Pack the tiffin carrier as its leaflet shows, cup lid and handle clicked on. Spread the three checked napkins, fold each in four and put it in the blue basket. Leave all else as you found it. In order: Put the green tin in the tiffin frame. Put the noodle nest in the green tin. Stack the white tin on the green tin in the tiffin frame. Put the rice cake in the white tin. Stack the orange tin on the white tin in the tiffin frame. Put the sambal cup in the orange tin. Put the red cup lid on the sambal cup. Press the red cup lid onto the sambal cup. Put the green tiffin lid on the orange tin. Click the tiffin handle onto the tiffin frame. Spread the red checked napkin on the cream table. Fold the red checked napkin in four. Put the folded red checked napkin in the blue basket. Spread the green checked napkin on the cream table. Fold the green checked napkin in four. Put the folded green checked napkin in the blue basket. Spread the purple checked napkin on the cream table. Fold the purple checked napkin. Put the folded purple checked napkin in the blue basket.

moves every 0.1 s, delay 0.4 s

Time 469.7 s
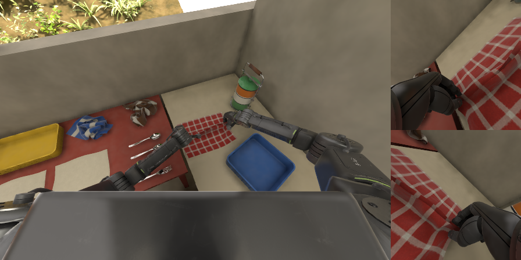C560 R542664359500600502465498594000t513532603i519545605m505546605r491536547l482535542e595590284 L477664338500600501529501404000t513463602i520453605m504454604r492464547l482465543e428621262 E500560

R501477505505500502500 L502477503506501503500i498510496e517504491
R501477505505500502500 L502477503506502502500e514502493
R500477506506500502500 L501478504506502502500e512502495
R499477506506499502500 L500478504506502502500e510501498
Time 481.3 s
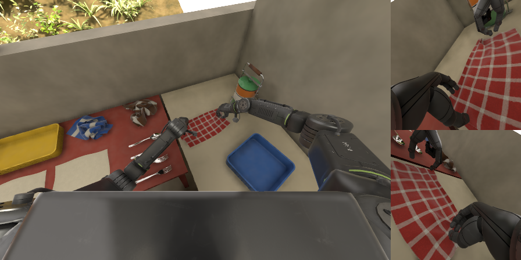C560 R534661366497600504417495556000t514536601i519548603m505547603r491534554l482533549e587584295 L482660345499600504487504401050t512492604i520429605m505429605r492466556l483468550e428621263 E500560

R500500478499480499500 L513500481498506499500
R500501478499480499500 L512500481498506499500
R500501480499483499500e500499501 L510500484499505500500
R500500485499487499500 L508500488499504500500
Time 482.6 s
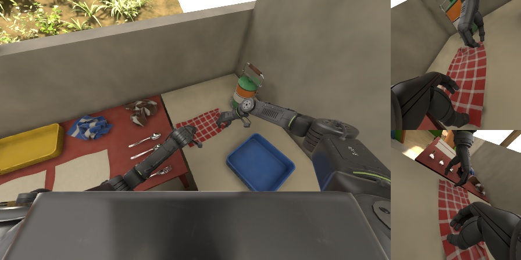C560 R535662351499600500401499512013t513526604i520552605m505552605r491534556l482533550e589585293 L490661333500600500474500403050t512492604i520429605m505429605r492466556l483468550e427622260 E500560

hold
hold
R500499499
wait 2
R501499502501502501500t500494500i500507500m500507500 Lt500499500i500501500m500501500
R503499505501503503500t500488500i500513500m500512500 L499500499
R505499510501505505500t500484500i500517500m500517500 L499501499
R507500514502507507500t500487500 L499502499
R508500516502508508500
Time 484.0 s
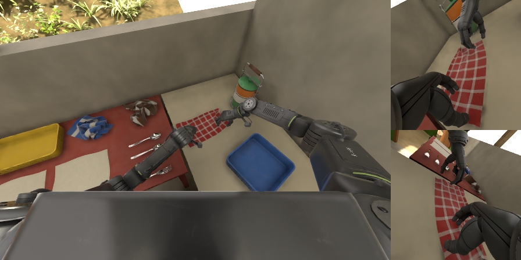C560 R536662355493600502402493518046t512510604i520569605m505569605r491534556l482533551e588587292 L490661333500600500474500403049t512491604i520430605m505430605r492466556l483468550e427622260 E500560

R509500517502508508500 L499502499
R508500516502508508500
R508502515502508507500 L499502500
R505507509502506505500
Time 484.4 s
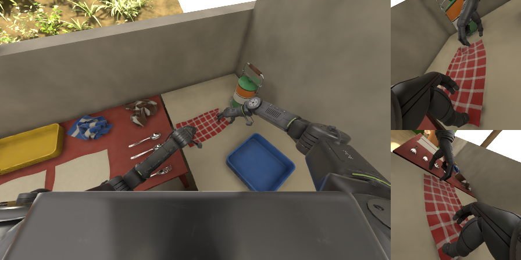C560 R539662361484599506405483528049t512508604i520570605m505571605r491534556l482533551e586590291 L490662333500600500474500403049t512491604i520430605m505430605r492466556l483468550e427622259 E500560

R502513504 L499501500
R500514500 L500501499500499500500
R499512499
hold
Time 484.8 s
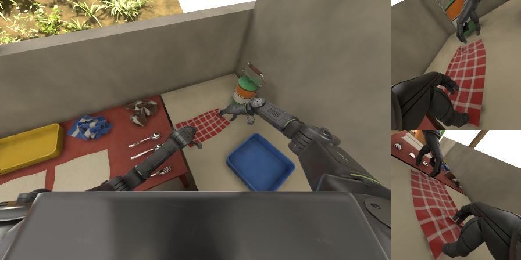C560 R542663367476597509410474536049t512508604i520570605m505571605r491534556l482533551e582593292 L490663333500600500474500403049t512491604i520430605m505430605r492466556l483468550e427622259 E500560

L499500499
hold
hold
hold
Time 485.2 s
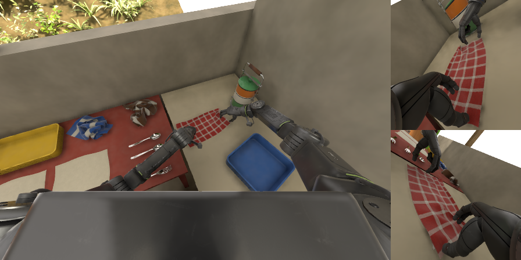C560 R542667368475596511411472537049t512508604i520570605m505571605r491534556l482533551e577595293 L490663333500600500475500403049t512491604i520430605m505430605r492466556l483468550e428622259 E500560

R500500499
R501501499
R501501498
R500501498
hold
R499501498
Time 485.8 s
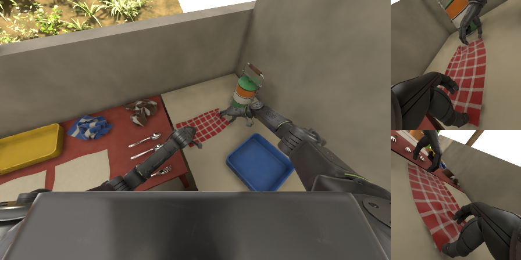C560 R542668368475596511411473537049t512508604i520570605m505571605r491534556l482533551e577595293 L490663333500600500475500403049t512491604i520430605m505430605r492466556l483468550e428622259 E500560

R500501497
R502500494
R504500492
R505500490t501498501
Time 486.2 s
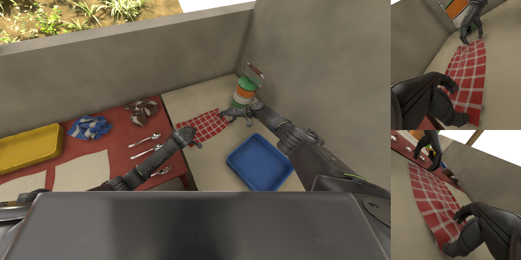C560 R543668368475596511411473537049t512509604i520570605m505571605r491534556l482533551e576595294 L490663333500600500475500403049t512491604i520430605m505430605r492466556l483468550e428622259 E500560

R505500489 L500499499
R505500489t502497501
R505500488t502496500
R505500487
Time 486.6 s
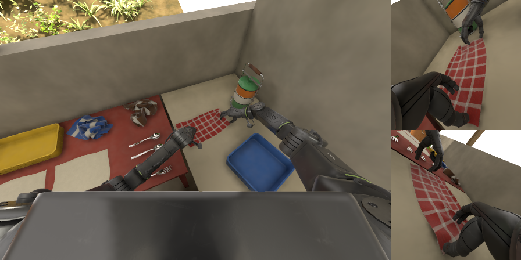C560 R544669366475596511411473537047t512510604i520570605m505571605r491534556l482533551e579596292 L490663333500600500475500403049t512491604i520430605m505430605r492466556l483468550e428622259 E500560

R505500485t502495500
R505500484
R504500484t501496500
R505501484t501496500
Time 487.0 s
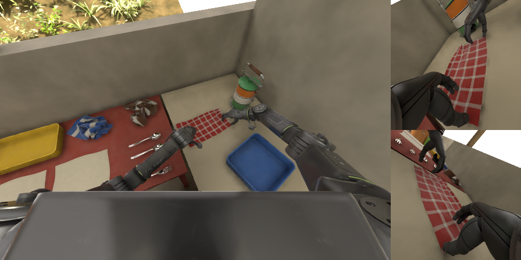C560 R545668363475596511411473537048t512510605i520570605m505571605r491534556l482533551e584596288 L490663333500600500475500403049t512491604i520430605m505430605r492466556l483468550e428622259 E500560

R505501484
R505500484
R505500484
R504500484
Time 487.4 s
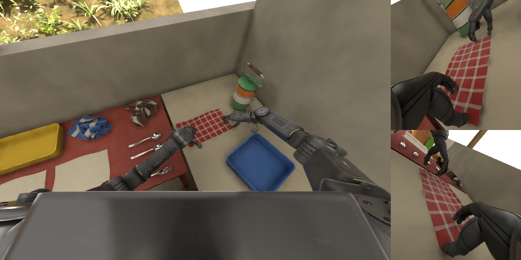C560 R547668358475596511411473537049t513508605i520570605m505571605r491534556l482533551e589596284 L490663333500600500475500403049t512491604i520430605m505430605r492466556l483468550e428622259 E500560

R504501484
R504500485
R504500487
R502500491
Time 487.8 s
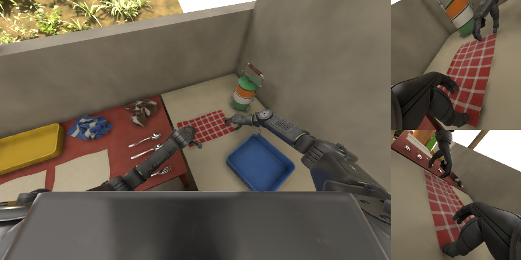C560 R549668353475596511411473537050t513508605i520570605m505571605r491534556l482533551e593595280 L490663333500600500475500403049t512491604i520430605m505430605r492466556l483468550e428622259 E500560

hold
hold
Rt501498499
hold
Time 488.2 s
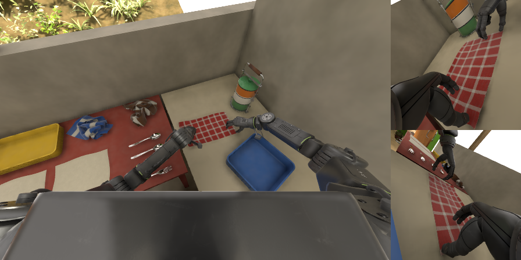C560 R550668350475596511411473537050t513507605i520570605m505571605r491534556l482533551e596595277 L490663333500600500475500403049t512491604i520430605m505430605r492466556l483468550e428622260 E500560

Rt501495499i500503500m500503500 Lt500503500i500497500m500498500
R499498499 L500500499500503500500t500504500i500496500m500496500
R499497499t500495500 L500500498500505500500m500497500
R499494499 L501500498500509500500
R499492499500499500500t499499501 L501500498500511500500
R499492499500498499500t499502501 L502500498500513500500
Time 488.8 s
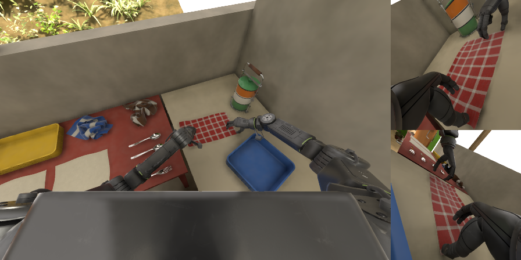C560 R550668349475596511411473537053t513506604i520572605m505572605r491534556l482533551e597595276 L490663333500600500475500403051t512492604i520429605m505429605r492466556l483468550e427622260 E500560

R499494499500496498500 L502500498500514499500
R498497498500494496500t500503500 L502501498500514499500
R497499498499492496500 L501501498500514499500
R497500498499491495500 L502501498500514500500
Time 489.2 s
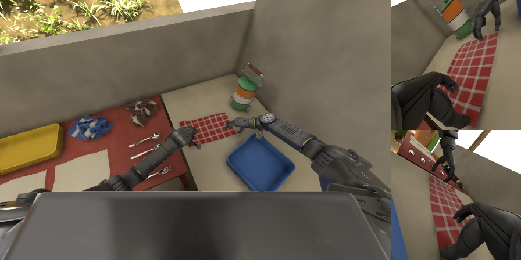C560 R550667349475596510411473537058t513502604i520573605m505573605r491534556l482533551e598594276 L490664333500600500465500406056t512495604i520426605m505427605r492466556l483468550e425621261 E500560

R497500498499491495500 L502501497500513500500
R497500498499492495500 L502501497500513500500
R497500498499492495500 L502500497500514499500
R497501497499491495500 L502500498500514499500
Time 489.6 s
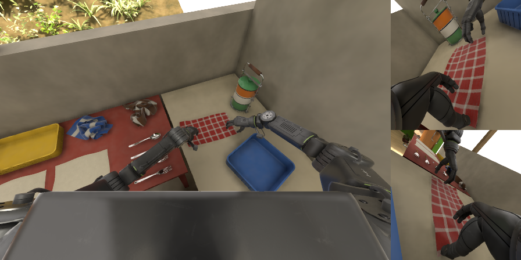C560 R550666349478597508408476530055t513505604i520573605m505573605r491534556l482533551e597593278 L492664332500600500450500413056t512495604i520426605m505427605r492466556l483468550e421619264 E500560

R497500498499491495500 L502500498500514500500
R497501498499491495500 L502501498500514500500
R497501498499491495500 L502501498500514500500
R497501497499491495500 L502501497500514500500
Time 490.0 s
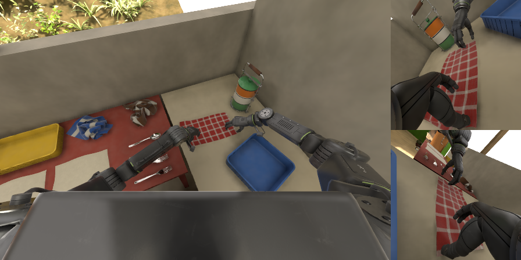C560 R549667348483598505404482521055t513505604i520573605m505573605r491534556l482533551e595592281 L492664332500600500437500422056t512495604i520426605m505427605r492466556l483468550e419617267 E500560

R498500497500492495500 L502500497500514499500
R498500498500492495500 L502500497500514499500
R497500498499492495500 L502500498500513500500
R497501498499491495500 L502503498500511500500
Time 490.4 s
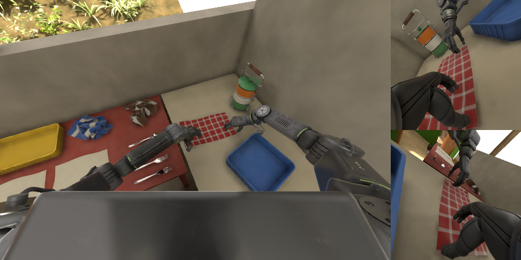C560 R548667347488599502401488511055t513505604i520573605m505573605r491534556l482533551e593592284 L493665331500600500425500434056t512495604i520426605m505427605r492466556l483468550e417615271 E500560

R497501498499491495500 L501505499500508500500
R498501497499492495500 L500507499
R497500498500494496500 L500506498
R498499498 L500504498500501500500
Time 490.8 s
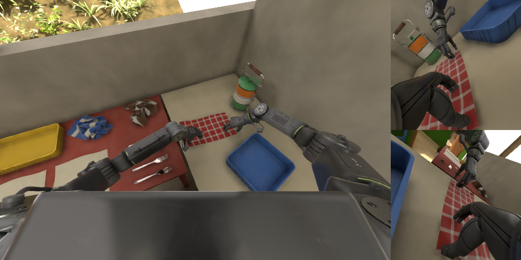C560 R548668347493600501400493502055t513505604i520573605m505573605r491534556l482533551e591591287 L494665331500600500416500446056t512495604i520426605m505427605r492466556l483468550e415613274 E500560

hold
hold
hold
R500501498 L499502499
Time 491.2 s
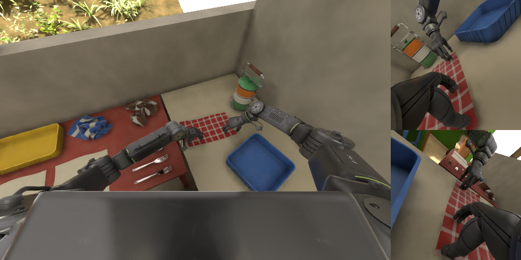C560 R548668346499600500400499493055t513505604i520573605m505573605r491534556l482533551e590590288 L495667330500600500413500451056t512495604i520426605m505427605r492466556l483468550e416613275 E500560

R499503497 L499504498
R499505496 L500506497
R499505496 L500506496
L500505497
hold
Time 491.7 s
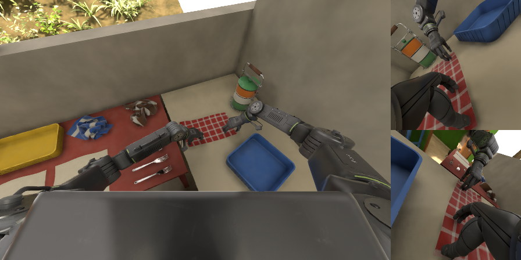C560 R548668346499600500400499492055t513505604i520573605m505573605r491534556l482533551e590590288 L495668330500600500413500451056t512495604i520426605m505427605r492466556l483468550e416613275 E500560

hold
hold
hold
R499500499 L500500499
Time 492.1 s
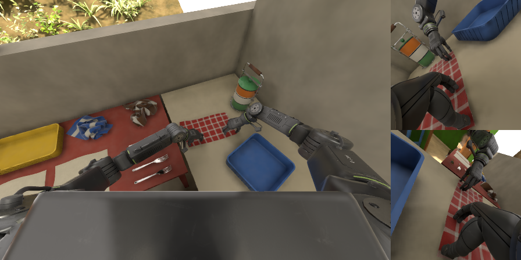C560 R547670346499600500400499492055t513505604i520573605m505573605r491534556l482533551e589591288 L495670330500600500413500451056t512495604i520426605m505427605r492466556l483468550e416613274 E500560

R499501499 L500501499
R499503499 L500503499
R500503499 L499503499
R500504499 L499504499
R500504499499501500500
R500503499 L499503499t501500500
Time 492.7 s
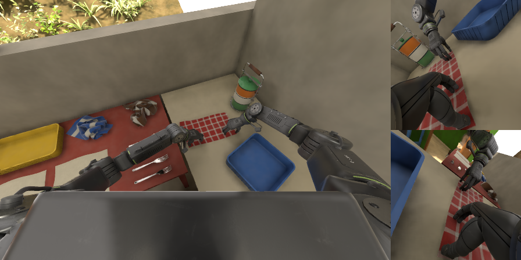C560 R547670346499600500400499492055t513505604i520573605m505573605r491534556l482533551e589592288 L495671330500600500413500451056t512495604i520426605m505427605r492466556l483468550e417613274 E500560

Lm500499500
Lm500499501
Rm500501501
R500502499
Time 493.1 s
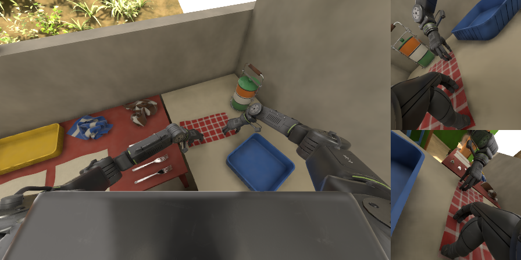C560 R548671346499600500400499493055t512505604i520573605m505573605r491534556l482533551e589592289 L495671330500600500413501451056t512495604i520426605m505427605r492466556l483468550e417613275 E500560

hold
L500503499500499500500
hold
Lt501500501
Lt502500501
Rt500501500i500498500 Lt501499501i500501501m500500501
R499502499t501508500i500495500m500496500r500500499l500500499 L500503500t501491500i500505501m500504500r500500499
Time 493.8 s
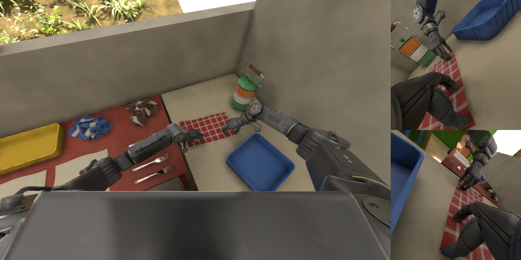C560 R547671346499600500400499493055t512505604i520573605m505573605r491534556l482533551e589592289 L495671330501600501413501451056t512495604i520426605m505427605r492466556l483468550e417614274 E500560

R497502498t501516499i499491500m500493499r500500497l500500498 L501502500t502482498i499509500m500508499r500500497l500500498
R496502498t502524497i499489499m500488498l501500498 L502502500t502476497i499511499m500510498
R496502498t501522496i499489499m500488498l501500498 L502502501t502479496i499511498m500510498
R496502499t501515497i500491499m500491499r500500498l501501498 L502502501t501486497i500511499m500509499r500500498l501500498
R497501499t500505500l500500499 L502501501t500495499
R497501498t500497501i500497500m500499500r500500499 L502502500t499502501i500506500m500502501l500500499
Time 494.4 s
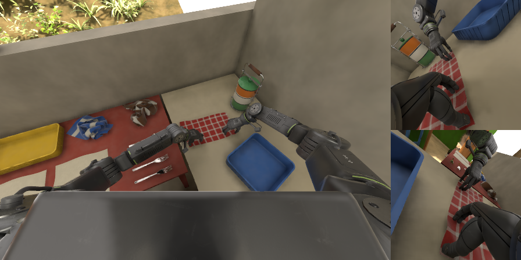C560 R547671346499600499400499493042t513513604i519566605m505569605r491534554l482533549e589592289 L495671330500600500413500451042t513486604i520431606m505432605r492466554l482468549e417614275 E500560

R497502498t499490503i500501501m500502502r500500502l500500501 L502502500t499510502i500501500m500498501r500500502l500500501
R497502498t499487503i500503501m500504502r500500504l500499502 L502502500t499513503i500498501m500495502r500500504
R497502499t499491502i501502501m500501501 L502503500t499509502i500500501m500498501r500499503
R497503499t499492502i501502501m500501501r500500502l500500501 L502503501i501499501r500500502l500500502
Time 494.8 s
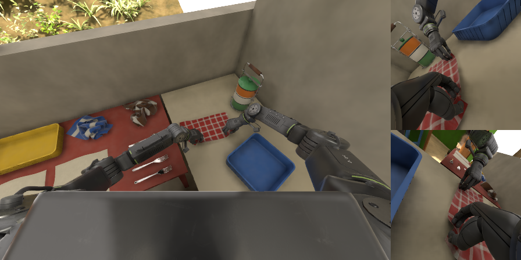C560 R546671346499600499400499493015t514531602i519559604m505558603r491534552l482533547e588592288 L497671331501600500413501451016t514469601i520439605m505442603r492466552l483467546e418614275 E500560

R497503499t500496501i501499500m500498500l500500501 L502503501t500501501i501501500m500502500l500500502
R497503499t500503500i500499500 L502503501t500496500i500501500
R497503499t501512498i499495499m500495499r500500498l501501499 L503503501t501488498i499505499m500505499r499500498l500499499
R497503499t502520494i499491498m500492497l501501498 L503503502t502479494i499509498m500508497l500500498
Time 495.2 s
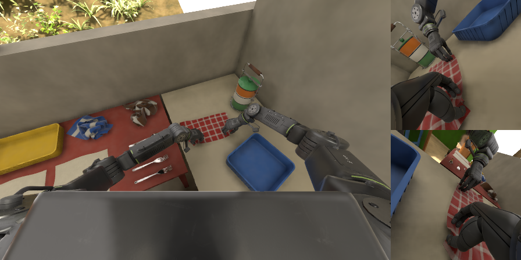C560 R545671346499600499400499493024t513523604i520560605m505560605r492534555l482532549e588592289 L498671331501600500413501451026t513479604i519441605m505439605r492466555l483468548e419614276 E500560

R496502499t502519494i499491498m500492497r500500497 L503502502t502480494i499510498m500509497r500500497
R497501499t501513495i499492498m499493498l501500498 Li499508498m500507498l501500498
R496501498t500506498r500500498l500500498 L501501500t500494498i499505499m500505499r500500498
Rt500505499i499495499m500496500r500500498 L501502500t500493498i500505499m500505499r500500498l501499498
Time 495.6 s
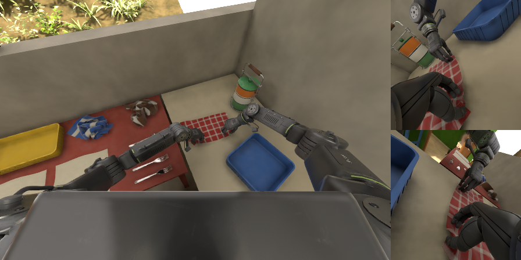C560 R544671346499600499400499493017t513527603i520557605m505557604r492534555l482533549e587592289 L498671332501600500413501451018t513474603i519444605m505443604r492466555l482467549e420614276 E500560

R497502498m500496499r500500498l500500498 L502502501i500506499r500500498l500500498
R497502499t500507498i500494499m500495499r500500498 Lt501492497m499505499r500500498l500500498
R497502499i500493498m500494498r500500498l500501498 L502502501t501491496i499507498m499506498r500500498l500500498
R497502499t501508497r500500498 Lt500490496r500500498
